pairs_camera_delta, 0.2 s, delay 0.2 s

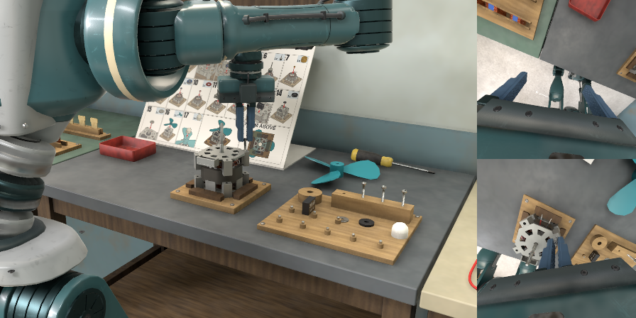R 14 -50 1115, -1 95 31, 99 -3 12, 8. L -418 -189 1142, -1 95 32, 93 12 -33, 110. Base. Camera 435, 1 -95 -32

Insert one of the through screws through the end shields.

R: position x=+0 y=+10 z=+3 grip=-8 | L: position x=+0 y=+0 z=+0
